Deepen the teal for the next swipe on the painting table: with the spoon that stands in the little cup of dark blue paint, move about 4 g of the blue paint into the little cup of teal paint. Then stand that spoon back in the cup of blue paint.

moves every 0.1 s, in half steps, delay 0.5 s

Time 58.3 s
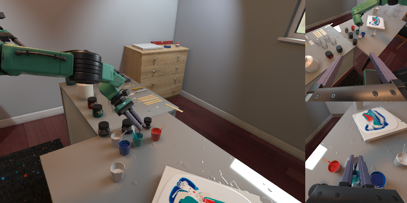C528 R498622416572559463442522422013e451544381 L358561457579560484490486401080e264566428

R497500503
R496490499503502503500
R494482491506506507500
R486482479507510513500
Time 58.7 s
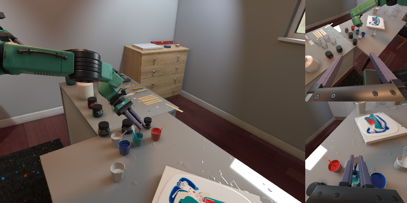C528 R498622417574556462444520420013e449545385 L358561457579560484490486401080e264566428

R475486467508512516500
R468496461509512520500
R463506458510512522500
R463514458506512525500
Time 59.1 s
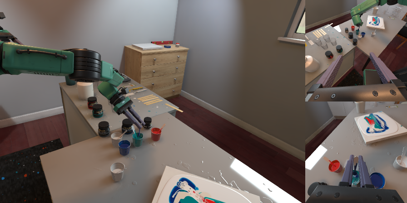C528 R497620417572558463443520421013e450544383 L358561457579560484490486401080e264566428

R468518463504510526500
R481528474504510526500
R490538484502508526500
R497544495501506520500
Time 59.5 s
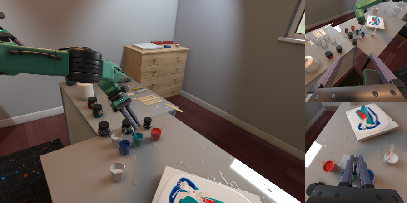C528 R492618409561570462434518427013e453540373 L358561457579560484490486401080e264566428

R500546502500504515500
R500544506
R496542507500500502500
R495534505
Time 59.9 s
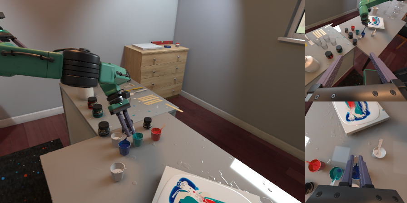C528 R486623401543582461426507433013e454539364 L358561457579559484490487401080e264566428

R497526503
R499516502
hold
hold
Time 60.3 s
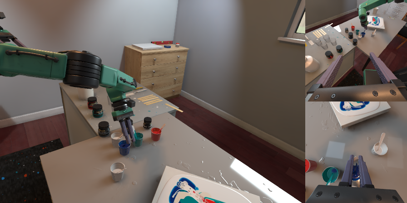C528 R486632401534585460424500435013e454542367 L358561457579560484490486401080e264566428

hold
R496504501500500502500
R496506501503500503516
hold
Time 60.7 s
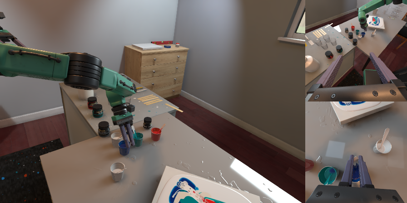C528 R486637401534585460424500435013e453543370 L358561457579560484490487401080e264566428

hold
hold
R499500502
R495494505
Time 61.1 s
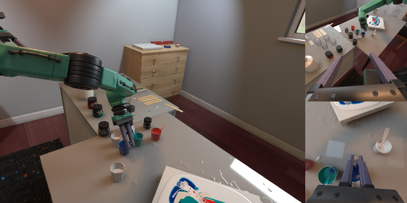C528 R486637401534585460424500435013e453544370 L358561457579560484490486401080e264566428

R492484510
R485466516
R481448521
R479438524
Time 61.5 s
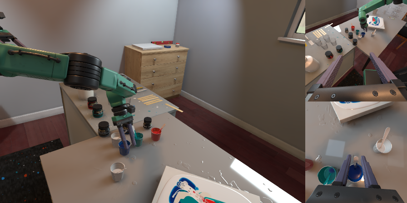C528 R486638401533586461424500435029e453543369 L358561457579560484490486401080e264566428

R480432526
R481434523
R484442518
R489460513
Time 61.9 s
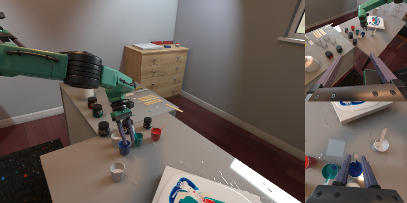C528 R484632403533586462424500435029e453542369 L358561457579560484490486401080e264566428

R494476508
R497490505
hold
hold
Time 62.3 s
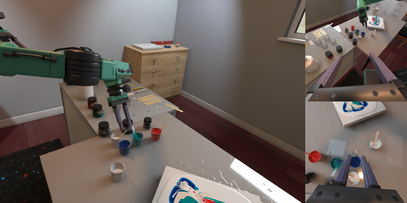C528 R480617408533586462424500435029e454539367 L358561457579560484490486401080e264566428

hold
hold
hold
hold
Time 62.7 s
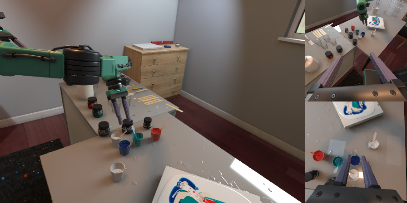C528 R479612409533586462424500435029e454538366 L358561457579560484490486401080e264566428

hold
R499502504
hold
hold
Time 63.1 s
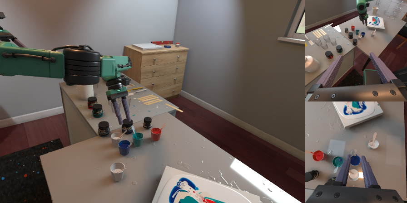C528 R479612409533586461424500435029e454538366 L358561457579560484490486401080e264566428

hold
hold
hold
hold
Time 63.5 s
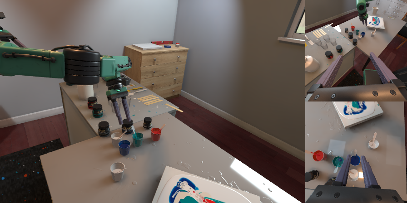C528 R479612409533586461424500435029e454538366 L358561457579560484490486401080e264566428

hold
hold
hold
hold
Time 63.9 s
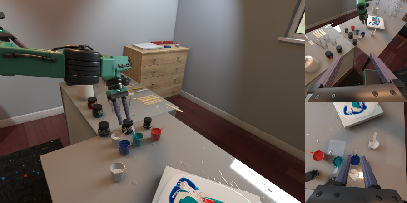C528 R479612409533586461424500435029e454538367 L358561457579560484490486401080e264566428

hold
hold
hold
hold
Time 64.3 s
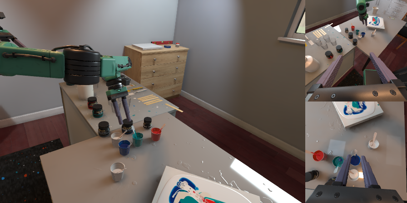C528 R479612409533586461424500435029e454538367 L358561457579560484490486401080e264566428

done
